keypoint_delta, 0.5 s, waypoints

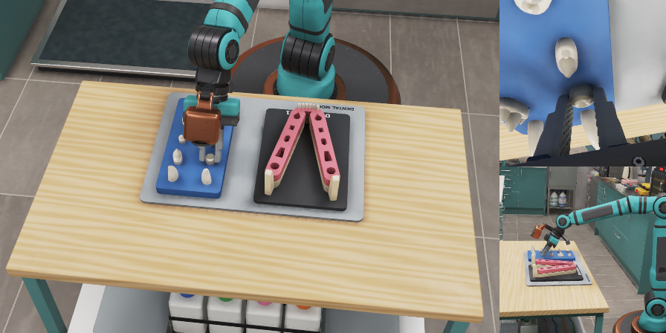R -91 1087 974, -6 86 -50, 99 0 -11, 22. Camera 1983, -1 76 66, 100 1 0

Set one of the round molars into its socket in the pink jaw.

R516460497507500498495500500
